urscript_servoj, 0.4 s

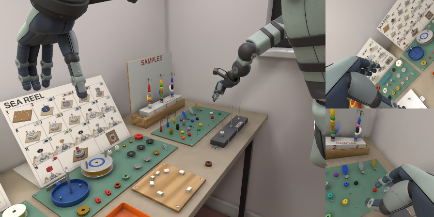R joints 138 33 30 115 56 19 47, 548 -292 931, 36 22 -91, 51 -86 0, 15, tips 13 20 104, 13 59 106, 5 36 62, -8 34 55. L joints 162 16 -65 67 -70 -44 6, 435 504 1198, -1 0 -100, -100 0 1, 81, tips 13 10 103, 18 -89 104, 3 -89 105, -11 -90 102. Torso joints 668. Base. Camera 107 697 1294, 56 -75 -36, -81 -59 -3
servoj([2.4086, 0.5724, 0.5269, 2.0040, 0.9723, 0.3299, 0.8278]) # right
rq_move(208) # right
set_thumb([0.013, 0.020, 0.104]) # right
set_index([0.013, 0.059, 0.106]) # right
set_middle([0.005, 0.036, 0.062]) # right
set_ring([-0.008, 0.034, 0.055]) # right
servoj([2.8229, 0.2852, -1.1296, 1.1780, -1.2167, -0.7733, 0.0986]) # left
rq_move(0) # left
set_thumb([0.013, 0.010, 0.103]) # left
set_index([0.018, -0.089, 0.104]) # left
set_middle([0.003, -0.089, 0.105]) # left
set_ring([-0.011, -0.090, 0.102]) # left
set_torso([0.668])
set_base([0.000, 0.000, 0.0000])

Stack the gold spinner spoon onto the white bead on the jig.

servoj([2.2254, 0.6331, 0.4439, 1.6600, 0.7263, 0.3040, 0.5231]) # right
rq_move(207) # right
set_ring([-0.008, 0.034, 0.054]) # right
set_base([0.000, 0.000, 0.0003])
